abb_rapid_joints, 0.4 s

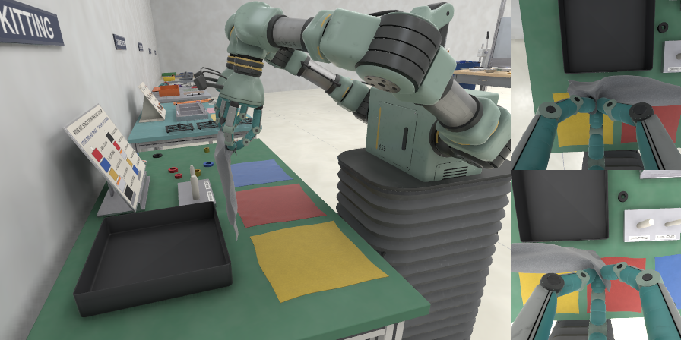R joints 124 18 -99 81 -107 109 -33, 558 -67 290, 26 0 -97, -49 -86 -13, 2, tips 0 -7 145, 15 7 143, 2 3 144. L joints 123 19 -98 80 -109 110 -36, 563 85 289, 26 0 -97, 47 -87 13, 1, tips 0 9 145, 8 -5 142, -7 -3 144. Torso joints 314. Base. Camera 648 733 481, -18 -91 -37, -98 22 -5
T_ROB_R: MoveAbsJ [123.8,17.7,-99.3,80.8,-107.1,109.1,-33.2], vmax, fine, tool0;
T_ROB_R: g_MoveTo 2.1;
T_ROB_R: Set_thumb [0.0,-7.4,144.7];
T_ROB_R: Set_index [14.7,7.1,142.6];
T_ROB_R: Set_middle [2.4,2.6,143.7];
T_ROB_L: MoveAbsJ [122.7,19.4,-98.1,80.5,-109.0,110.5,-36.3], vmax, fine, tool0;
T_ROB_L: g_MoveTo 1.4;
T_ROB_L: Set_thumb [0.0,8.7,144.6];
T_ROB_L: Set_index [8.5,-4.7,142.5];
T_ROB_L: Set_middle [-7.0,-3.3,143.7];
Set_torso [313.9];
Set_base [0.0,0.0,0.0];

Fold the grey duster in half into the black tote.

T_ROB_R: MoveAbsJ [123.8,18.0,-99.2,81.0,-107.1,109.1,-33.2], vmax, fine, tool0;
T_ROB_R: g_MoveTo 1.8;
T_ROB_R: Set_thumb [0.0,5.3,137.2];
T_ROB_R: Set_index [2.6,1.6,136.0];
T_ROB_R: Set_middle [16.1,-9.2,131.2];
T_ROB_L: MoveAbsJ [122.8,19.2,-98.1,80.4,-109.0,110.5,-36.2], vmax, fine, tool0;
T_ROB_L: g_MoveTo 0.0;
T_ROB_L: Set_thumb [0.0,-2.8,138.0];
T_ROB_L: Set_index [-3.6,1.7,135.3];
T_ROB_L: Set_middle [8.1,4.7,133.3];
Set_base [5.2,27.6,0.0];
